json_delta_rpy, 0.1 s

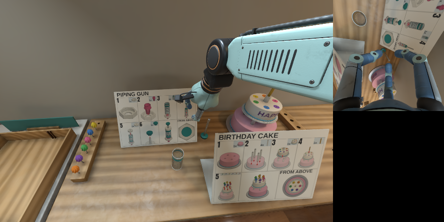R 428 56 1100, 35 7 -93, 90 -31 31, 33, tips 0 -25 147, 21 12 147, -21 12 146. Base. Head -6 42. Camera 60 202 1445, 73 -7 -67, -10 -100 0

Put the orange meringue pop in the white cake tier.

{"arm": {"position": {"x": -4.3, "y": 23.6, "z": -5.4}, "rotation": {"roll": 0.4, "pitch": -0.8, "yaw": 1.9}, "grip": 0.24}}
